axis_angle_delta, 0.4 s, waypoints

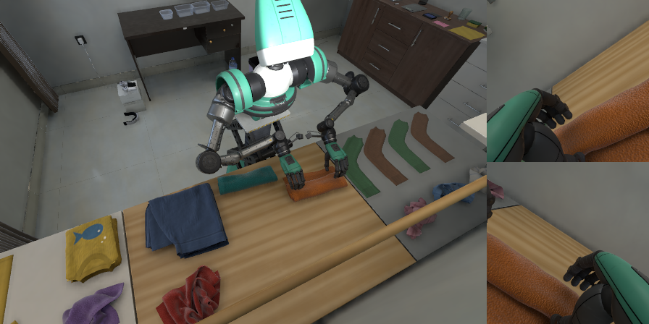R 416 -83 858, 40 3 -91, 90 -16 40, 51, tips 15 14 125, 21 79 126, 4 80 125, -13 80 121, -28 82 109. L 456 93 857, 39 -16 -91, -90 15 -41, 50, tips 15 -14 124, 21 -80 125, 4 -79 125, -12 -80 122, -27 -82 109. Base. Camera 767 -583 1738, -52 31 -80, 51 86 1

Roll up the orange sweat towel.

right position: 3.2 -0.6 0.4; rotation: 0.16 0.99 0.00 28.1; gripper: 5.0; thumb: 0.0 0.0 0.0; index: 0.0 0.1 -0.1; middle: 0.0 -0.1 0.0; ring: 0.0 0.0 0.0; little: 0.0 0.0 0.0
left position: 3.4 -0.7 0.5; rotation: 0.17 0.99 0.00 28.6; gripper: 5.1; thumb: 0.0 0.0 0.0; index: 0.0 0.0 0.0; middle: 0.0 0.0 0.0; ring: 0.0 0.0 0.0; little: 0.0 0.0 0.0
base: 0.0 0.0 0.0
